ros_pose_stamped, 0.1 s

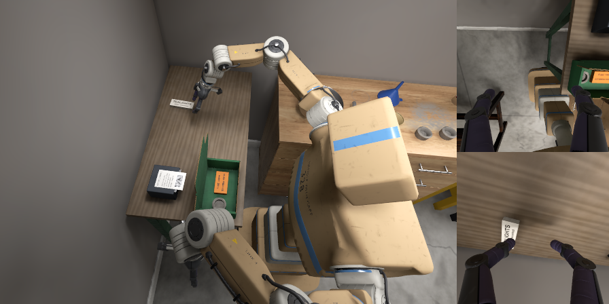R 520 -514 942, 41 3 -91, -10 99 -2, 60, tips 0 -38 146, 0 38 147. L 431 168 1085, 0 0 -100, 0 -100 0, 126, tips 0 75 146, 0 -74 147. Base. Camera 362 251 1856, -1 -49 -87, -100 -3 3
right_pose: {position: {x: 0.5198, y: -0.5138, z: 0.9420}, orientation: {x: -0.052, y: 0.976, z: 0.003, w: 0.212}}
right_gripper: {position: 0.0598}
right_thumb: {thumb_x: 0.0000, thumb_y: -0.0384, thumb_z: 0.1461}
right_index: {index_x: 0.0000, index_y: 0.0380, index_z: 0.1467}
left_pose: {position: {x: 0.4311, y: 0.1680, z: 1.0849}, orientation: {x: -1.000, y: 0.000, z: 0.000, w: 0.000}}
left_gripper: {position: 0.1261}
left_thumb: {thumb_x: 0.0000, thumb_y: 0.0746, thumb_z: 0.1460}
left_index: {index_x: 0.0000, index_y: -0.0740, index_z: 0.1466}
base: {forward: 0.0000, left: 0.0000, turn_left: 0.000}

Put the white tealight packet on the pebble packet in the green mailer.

right_pose: {position: {x: 0.5448, y: -0.5455, z: 0.9310}, orientation: {x: -0.001, y: 0.973, z: -0.011, w: 0.230}}
right_gripper: {position: 0.0600}
right_thumb: {thumb_x: 0.0000, thumb_y: -0.0386, thumb_z: 0.1461}
right_index: {index_x: 0.0000, index_y: 0.0383, index_z: 0.1468}
left_pose: {position: {x: 0.4311, y: 0.1681, z: 1.0848}, orientation: {x: -1.000, y: 0.000, z: 0.000, w: 0.000}}
